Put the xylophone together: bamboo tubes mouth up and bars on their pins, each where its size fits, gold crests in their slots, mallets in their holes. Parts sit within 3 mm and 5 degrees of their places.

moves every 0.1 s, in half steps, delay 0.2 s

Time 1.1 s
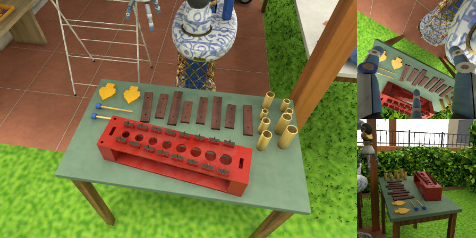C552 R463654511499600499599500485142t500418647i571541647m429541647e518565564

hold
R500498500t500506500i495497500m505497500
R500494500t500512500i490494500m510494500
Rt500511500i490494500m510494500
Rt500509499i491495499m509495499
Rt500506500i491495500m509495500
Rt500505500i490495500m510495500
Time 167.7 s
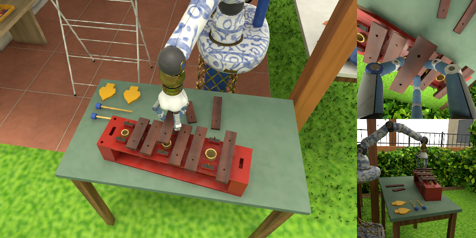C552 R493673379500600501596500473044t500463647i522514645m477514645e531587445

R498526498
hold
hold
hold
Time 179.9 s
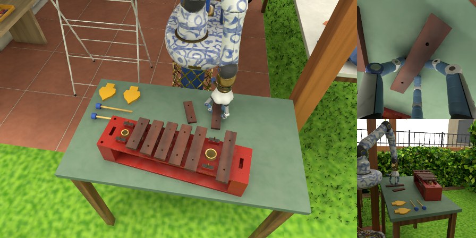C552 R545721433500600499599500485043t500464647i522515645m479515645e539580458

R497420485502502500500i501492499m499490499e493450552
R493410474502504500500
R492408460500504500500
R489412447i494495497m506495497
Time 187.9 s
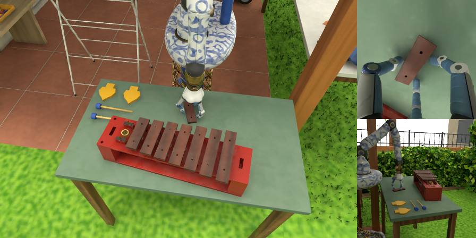C552 R514722435500600499599501515059t500462646i532519646m468518646e516581452

Rt500499500
Rm497501501
Rt500503500i498499501m501499501
Rt500505500i496498500m504498500
Rt500505500i496498500
Rt500505500i496498500m505497500
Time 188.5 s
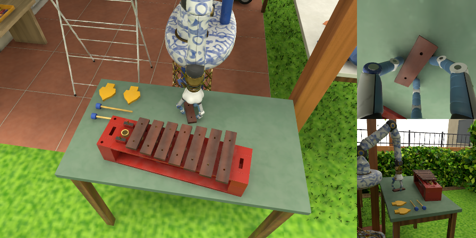C552 R514723435500600499599501515060t500462647i533519647m467519647e516581452

Rt500499500i499499500
Rt500499500i501500500m504497500
Rm505497500
Rt500503499i498498499m502498499
Rt500508498i492495498m507496498
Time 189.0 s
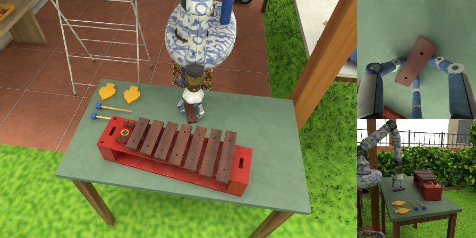C552 R514723435500600499599500515055t500463647i531518647m470518647e516581452

Rt500511497i487493496m511493496
Rt500512497i488493496m512492496
Rt500512497i492492497m509492497
Rt500513497i497492499m504492498
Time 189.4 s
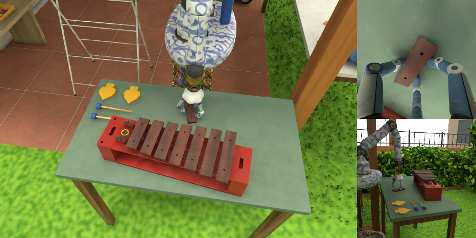C552 R514723435500600499599501515046t500465646i524517645m476516645e516581452

R500500500t500512497i500492500m501492499
Rm500491499
R500498500i500491499
R500490500
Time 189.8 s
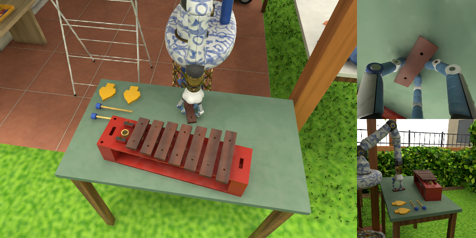C552 R514723435499600499599501515042t500465647i521516645m480516645e516581452

R500476500
R496454497500502500500i501491498m499491498
R493434494500504500500e504450548
R484418489500508500500e502444560
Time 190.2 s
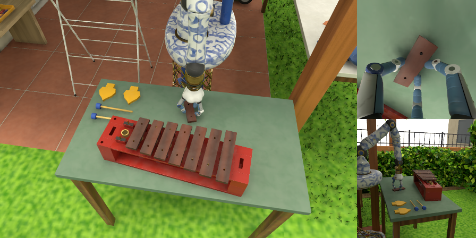C552 R514719435499600499599501515042t500464647i522515645m479515645e516576457

R471410480500510500500i502491499m498491499e497446565
R460414467500510498500e491458555
R449420459502512498500e485472542
R439430451502512500500
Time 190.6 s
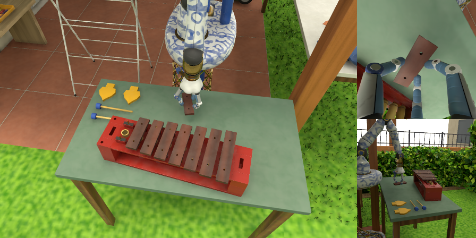C552 R509701431500600498600500509043t500464647i522515645m479514645e515565470

R432440445500512502500
R429450440500514500500
R427456438500514500500
R423460437500514500500
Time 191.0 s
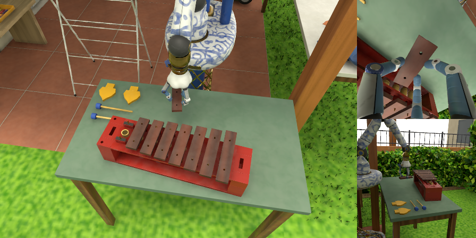C552 R496686420500600499600500499043t500464647i522514645m479514645e510563473

R423462439500514502500
R423466439500514502500
R423466437500514500500
R421466437500514500500
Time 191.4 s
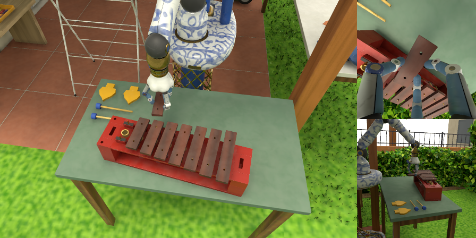C552 R479677407500600500599500488043t500464647i522514645m479514645e504568467

R423472439498512502500
R423488437498512502500t500514496m497492500
R427510440498510500500
R444536456498508500500
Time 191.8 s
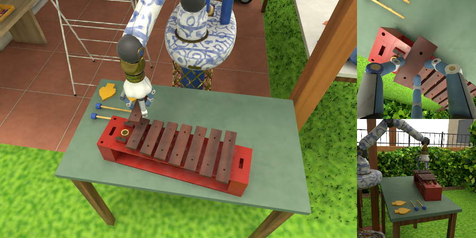C552 R462670393500600500598500478043t500464647i522514645m479514645e496578458

R466552475498506502500
R486546487498504502500
R497530495e504514489
R500514500e507504493
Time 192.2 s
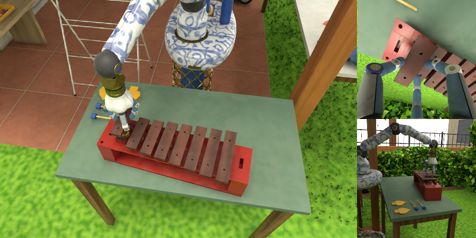C552 R451679385500600500596500473043t500464647i522514645m479514645e490589451

hold
hold
hold
hold
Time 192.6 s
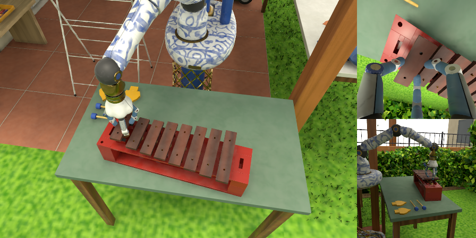C552 R451681384500600499596500472043t500464647i522514645m479514645e490590450

R504498501499500504500
R506498499500500508500
R506502499
R502508500
R500514502
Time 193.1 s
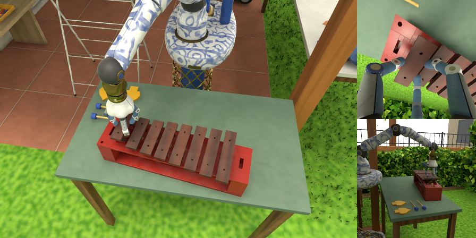C552 R452681384496600499596503473043t500464647i522514645m479514645e493589450

R500514500
R500512500
R500508500
R500508500
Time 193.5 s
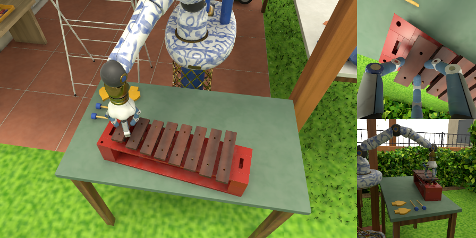C552 R452684384496600500596504472043t500464647i522514645m479514645e492590449

R500508500
R500506500
hold
hold
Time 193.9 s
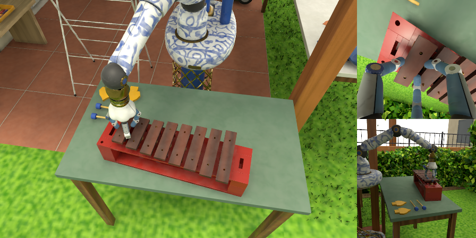C552 R452686384496600500596504472043t500464647i522514645m479514645e492591449

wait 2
R500500500t500507498i501497500m499497499
R500502500t500501500i499500500m501500500
Rt500499500i501500500m499500500
R500498502t500499500i502500500m498501500
R500496502t500498500i503501500m497501500
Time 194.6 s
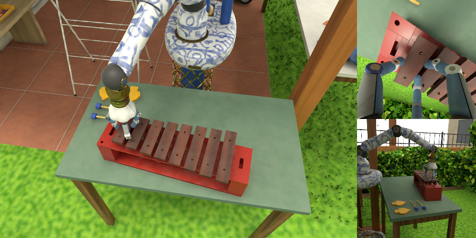C552 R452686384496600500596504472044t500462647i522515645m479515645e492591448

R500494500t500498500i504501500m496501500
R500486500t500492499i512505501m487505501
R500476500500502500500t500488499i516508501m483508501
R499464504500518500500t500485499i519510501m480510501
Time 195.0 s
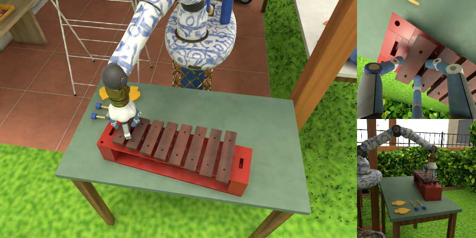C552 R452685384496600500596504472050t500460647i525516645m476516645e492590449

R498454510498536500500t500484500i518510501m481510501
R498456522498548500500t500488500i515508500m485508500
R495462534500556500500t500494500i509505500
R493476543500560500500t500499500
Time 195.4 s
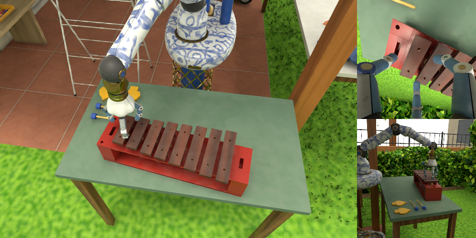C552 R452677386496600499589503455095t500441647i546527647m454527647e494585452

R492490547498560500500
R494502548498560500500
R495508546500560498500
R495510542500560498500
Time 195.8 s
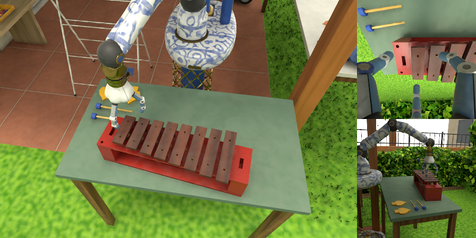C552 R450673395496600499560501420106t500438647i552531646m448531646e498578457

R493512542500560500500e518492504
R494512540500560500500
R494514538500560500500
R494514538498560500500
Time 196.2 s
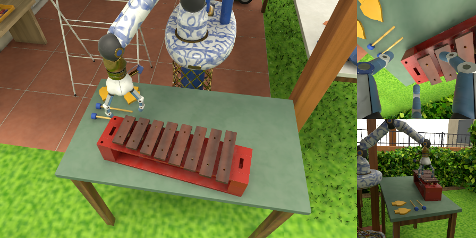C552 R449676405497600499518500402106t500439647i552531646m448531646e501576458

R495514536498560500500
R495512536500560500500
R495512536500560498500
R495514536500560498500
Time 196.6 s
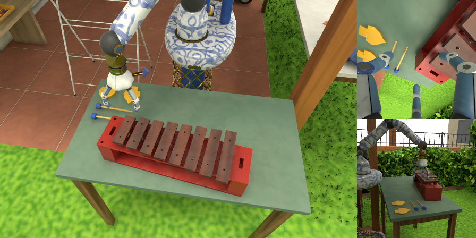C552 R448679413497600499471498404106t500439647i552531646m448531646e503575459

R495514536500560500500e513502495
R495512534500560500500e515502495
R495512534500560500500e511502496
R495514536500560500500e509502496
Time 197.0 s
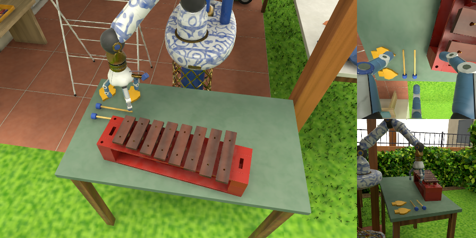C552 R447682421498600500431498428106t500439647i552531646m448531646e505575459

R495514536498560500500e507504495
R495514534498560500500
R495514534500560500500
R495512536500560500500
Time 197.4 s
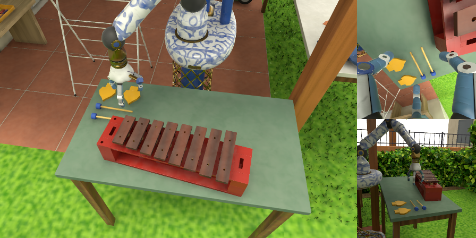C552 R445685429498600499406498467106t500439647i552531646m448531646e507575458

R495512536500560500500
R495516536500560500500
R495516534500560500500
R495518534500558500500
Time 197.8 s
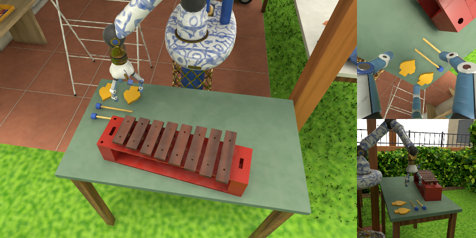C552 R444688436498600500401498514106t500439647i552531646m448531646e507577456

R495520536500560500500
R497522536500560498500e499518484
R495522534500560500500e497520483
R495526532500560500500e495520485
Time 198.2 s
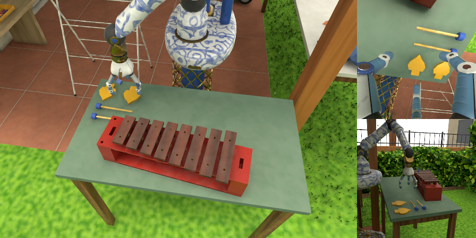C552 R443693444499600500418499557106t500439647i552531646m448531646e507580454

R495530534500560500500e491524482
R495534532500560500500
R496538528500558500500
R497544524500558500500
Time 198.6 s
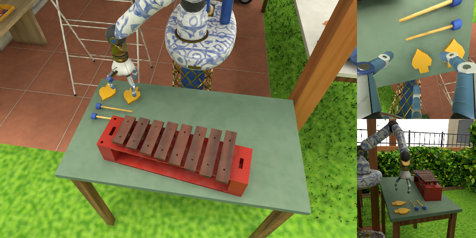C552 R442699451499600500452500588106t500439647i552531646m447531646e505585450

R498548522500560500500
R499548516500552500500
R498544510500542500500
R499532504500528500500
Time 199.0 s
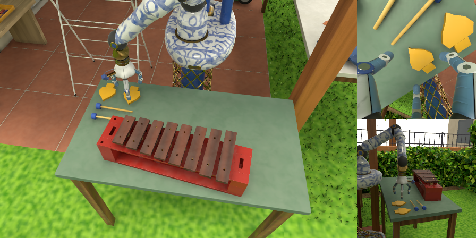C552 R442709456499600500496500600106t500439647i552531646m447531646e500592446

R500522502500516500500e496520489
R500512500
hold
hold
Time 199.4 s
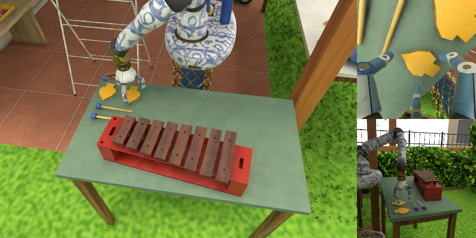C552 R441716458500600500515500599106t500439647i552531646m447531646e499597443

hold
hold
R502506500t500504500i499499500m501499500
R502512502t500508500i494496500m506496500
R502522502t500504500i498498500m502498500
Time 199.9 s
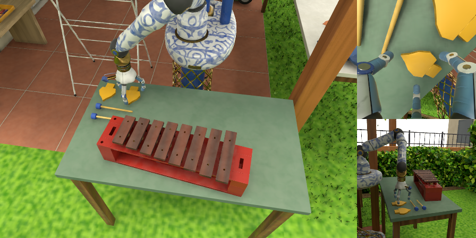C552 R441716457500600500515500599105t500439647i552531646m448531646e499597443

R500530500500500502500i497498500m503498500
R500526500t500505500i493496500m507496500
R502516502t500498500i499500500m501500500
R500508502t500502500i495497500m505497500
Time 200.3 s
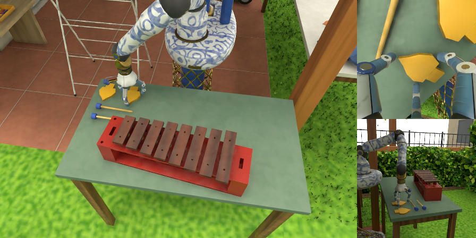C552 R442722457499600500515500599094t500445647i548527646m452527646e497601442

Rt500498500i503502500m497502500
hold
Ri504502500m497502500
Rt500503500i498499500m502499500
Rt500505500i496497500m505497500
Rt500505500
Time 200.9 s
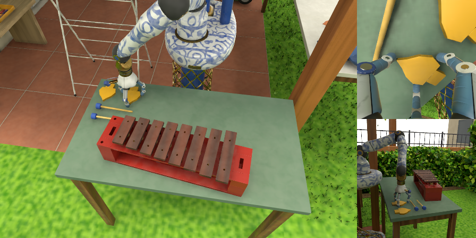C552 R441723458499600500515500599094t500445647i548528646m453527646e496601442

Rt500504500i495497500
Rt500501500i498499501m502499501
Rt500504500i493496500m507496500
Rt500509499i488493499m513493499
Rt500511499i485492499m515491499
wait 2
R500490498i487493498
R500478498501498496500
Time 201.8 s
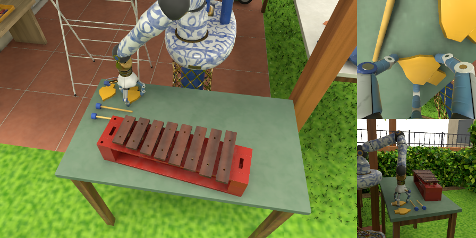C552 R442723458499600500515500599086t500449647i544525647m455525646e496601442

R500470498506492483500
R501468496509486467500
R504468493508484453500
R507468493501482445500e428528514
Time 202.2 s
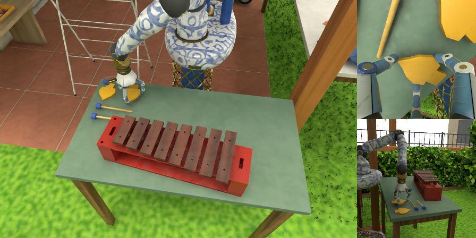C552 R442718457508600503510496599086t500449647i544525646m455525647e494600443

R509472496489482443500
R511478494479486443500
R512482492468490446500
R514484493459494451500
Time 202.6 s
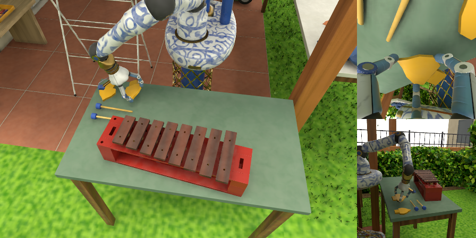C552 R445711456545589504495498600086t500449647i544525646m455525647e477605448

R515488495452500457500
R515490495447506462500
R515490495443512470500e434524552
R518492493441516480500
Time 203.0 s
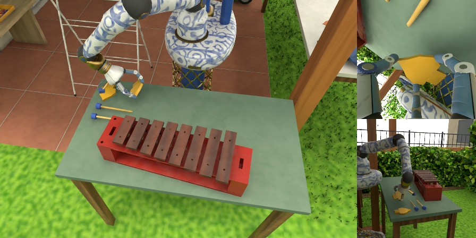C552 R449708454572567482495530595086t500449647i544525646m455525647e459610459

R518492493439520487500
R517492495440524494500
R519492496443526500500
R522494494445530507500
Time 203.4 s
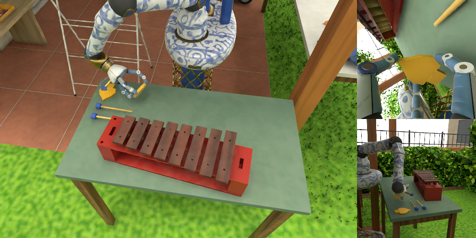C552 R453706451576541450511568573086t500449647i544525646m455525647e448613470

R522494494449534512500
R522494494452536517500e473520539
R524498493456538524500e471522551
R524502491460540526500e466526566
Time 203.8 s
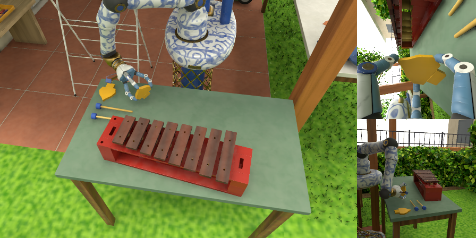C552 R457704449559519421518591536086t500449647i544525646m455525647e441617480

R520508494468536526500e469536559
R515514495477532524500e477544540
R511516498485522515500e488542518
R504514501492510509500e494528511
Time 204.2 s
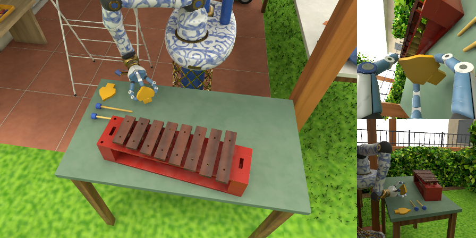C552 R462705447532504405505600506086t500449647i544525646m455525647e435624492

R502508500497504504500e497512505
Rm515493498
hold
hold
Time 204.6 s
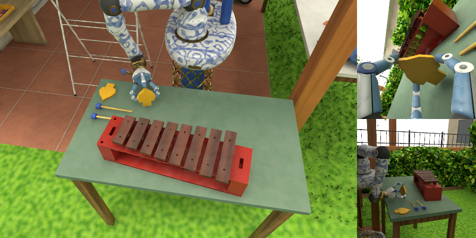C552 R462707447524500403499600500086t500449647i544525646m455525647e434628493

hold
R500504500502498498500
R500508500
R500508500
R500508502502500500500
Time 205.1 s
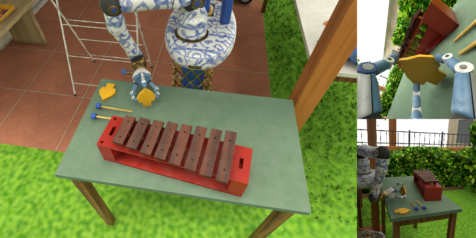C552 R462708447525501403500600501086t500449647i545525646m456526647e434629493

R500508502i486494499m514492498
R500506500
hold
hold
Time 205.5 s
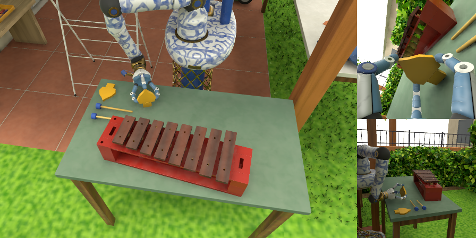C552 R462710447525502403500600502086t500449647i544525646m456525647e434630493

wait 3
Rt500505500i493497500m507496500
Rt500501500i500500501m500500501
Rt500499500i501500500m499501500
Rt500499500i501501500m499501500
Rt500498500i501501500m499501500
Rt500497500i502502500m498501500
Rt500497500i502502500m498502500
hold
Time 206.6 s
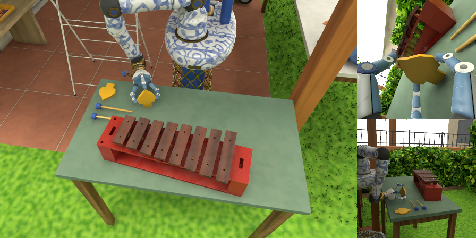C552 R462710447525502403500600502092t500446647i547526647m453526647e434630493

R499500504
R498500510
R496500518
R495498525
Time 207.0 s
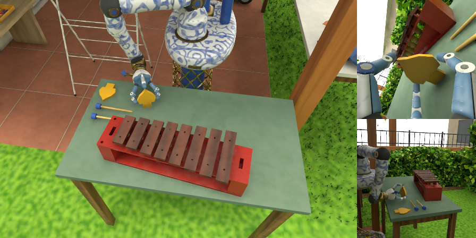C552 R462710448525502403500600502095t500444647i548528647m452528647e434630493

R493498525e491496533
R494500519e490496537
R497500514e495500525
Re498498508
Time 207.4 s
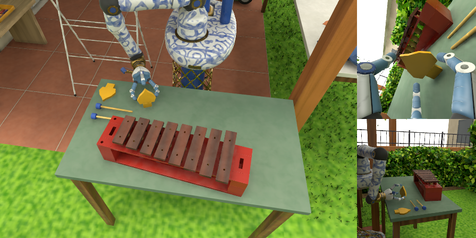C552 R461710453525502403500600502095t500444647i548528647m452528647e432630499

hold
hold
hold
R499498504500496498500t500506500i495498500m504498500
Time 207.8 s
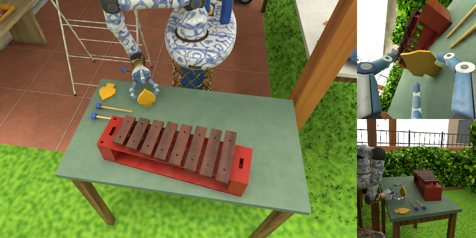C552 R461710454525502403500600502095t500444647i548528647m452528647e432630500

R496494509503492495500t500512500i491495500m509495500
R494486509510482490500t500512500i490494500m510494500
R494478507517472485500t500511500i490494500m510494500
R495474505526464481500t500512500i490494500m510494500
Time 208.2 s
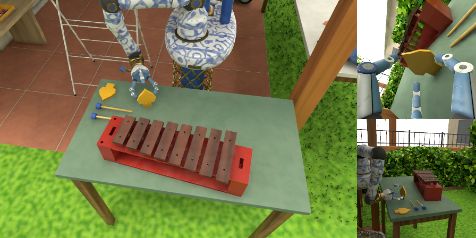C552 R460708455532504405504600506078t500454647i541524647m459524647e433626499

R495472503533460478500t500512500i489494500m511494500
R496470501537458481500t500513500i489494500m511494500
R496470497540460486500t500506500i490494500m510494500
R497472493545462491500t500506500i495497500m505497500
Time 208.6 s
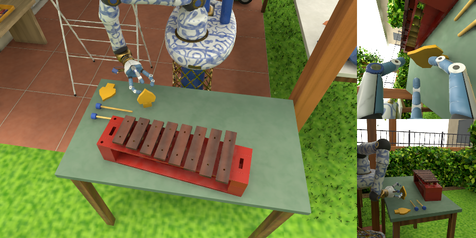C552 R460703457559518421513594532050t500468647i529517647m471517647e438613488

R500472492548464496500t500503499i498499499m502498499
R500472490549468500500t500507498i494497497m506496497
R500472488550470506500t500501500i499499500m502499500
R503474484551474512500
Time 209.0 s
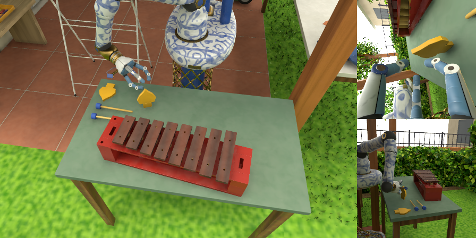C552 R460697456577539450504576565037t500475646i523514646m477513646e449601475

R506474483551476519500
R506476481550480527500e591456445
R506476479546484534500
R509476477543490540500
